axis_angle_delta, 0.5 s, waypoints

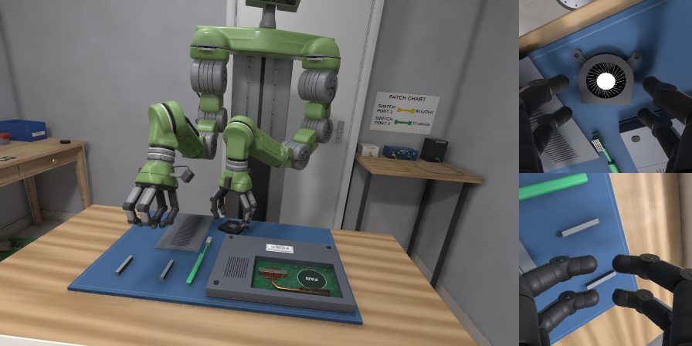R 562 -261 111, 43 -5 -90, 83 -38 41, 12, tips 19 -14 130, 18 14 130, -18 14 130, -18 -14 130. L 381 -86 53, 3 -4 -100, 50 86 -2, 71, tips 18 44 147, 18 -43 147, -18 -43 146, -18 43 147. Base. Camera 1090 -68 426, -95 7 -31, 5 100 7

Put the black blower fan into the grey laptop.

right position: 0.0 0.0 0.0; gripper: 1.3; thumb: 0.0 0.0 0.0; index: 0.0 0.0 0.0; middle: 0.0 0.0 0.0; ring: 0.0 0.1 0.0
left position: 0.0 0.0 -2.7; rotation: 0.78 0.63 0.02 2.8; gripper: 7.2; thumb: 0.0 0.0 0.0; index: 0.0 0.0 0.0; middle: 0.0 0.0 0.0; ring: 0.0 0.0 0.0
base: 0.0 0.0 0.0
